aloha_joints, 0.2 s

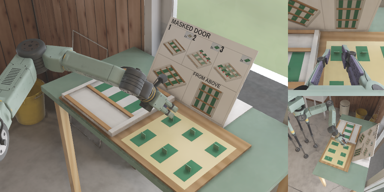R joints -57 99 90 114 121 75 -77, 831 40 73, 63 16 -76, 24 -97 0, 34. Torso joints 619. Camera 273 -821 854, 39 72 -58, 88 -48 -1
[-1.002, 1.733, 1.564, 1.989, 2.112, 1.304, -1.343, 0.28, 0.619]

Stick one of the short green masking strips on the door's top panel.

[-0.996, 1.723, 1.577, 1.979, 2.126, 1.296, -1.343, 0.28, 0.619]
